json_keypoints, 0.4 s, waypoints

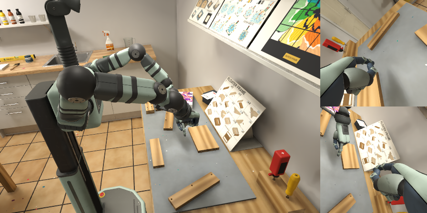R 503 -267 312, 0 0 -100, 82 58 0, 0, tips 28 67 79, 24 92 102, 5 34 55, -8 31 51. L 530 -24 121, -1 0 -100, -36 93 1, 0, tips 27 -66 79, 24 -92 102, 5 -34 54, -9 -32 49. Base. Camera 323 -878 816, 10 85 -53, 99 -16 -7
{"right": {"points": [503.0, -266.8, 432.3, 494.5, -272.5, 312.3, 510.9, -261.0, 312.2], "thumb": [27.5, 66.6, 79.3], "index": [24.2, 92.4, 101.6], "middle": [4.6, 33.6, 55.5], "ring": [-7.9, 31.0, 51.0]}, "left": {"points": [530.9, -24.6, 240.6, 526.3, -15.0, 120.6, 533.4, -33.7, 120.5], "thumb": [27.1, -65.9, 79.2], "index": [24.3, -92.5, 102.0], "middle": [4.6, -33.6, 53.5], "ring": [-8.6, -32.0, 49.4]}, "base": [0.0, 0.0, 0.000]}

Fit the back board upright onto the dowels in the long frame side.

{"right": {"points": [534.3, -248.2, 377.9, 526.2, -254.3, 257.9, 542.1, -242.1, 257.9], "thumb": [27.8, 65.6, 79.6], "index": [24.4, 92.7, 101.5], "middle": [4.6, 34.0, 53.6], "ring": [-8.0, 31.5, 49.7]}, "left": {"points": [561.3, 28.1, 222.5, 554.8, 37.1, 102.6, 565.1, 19.9, 102.4], "thumb": [27.0, -65.8, 79.2], "index": [24.3, -92.8, 101.8], "middle": [4.6, -33.4, 54.1], "ring": [-8.7, -32.2, 49.6]}, "base": [0.0, -0.1, 0.000]}
